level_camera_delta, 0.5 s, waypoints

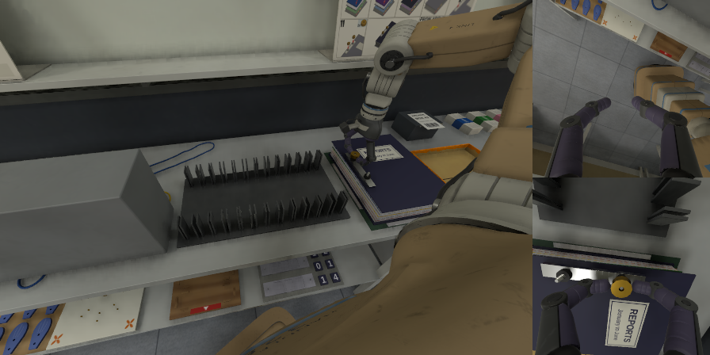R 274 408 478, 0 100 0, -28 0 96, 28, tips 0 -23 129, 0 22 130. L -502 256 -92, 0 100 0, 80 0 60, 30, tips 0 24 146, 0 -23 147. Base. Head -37 46. Camera 480, 0 72 69, 100 0 0

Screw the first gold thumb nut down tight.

R500499500500373500503t500499500i500501500 L500500500500500500501i500500500 E501500
